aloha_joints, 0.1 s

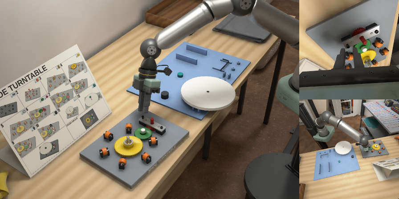R joints 34 53 23 68 6 50 -30, 716 -181 82, 31 29 -91, -13 96 26, 17. Torso joints 466. Base. Camera 1254 827 1003, -39 -69 -61, -87 50 -1
[0.596, 0.928, 0.397, 1.181, 0.103, 0.876, -0.525, 0.16, 0.466, 0.000, 0.000, 0.000]

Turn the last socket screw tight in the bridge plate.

[0.550, 0.941, 0.381, 1.123, -0.011, 0.948, -0.666, 0.16, 0.466, 0.000, 0.000, 0.000]
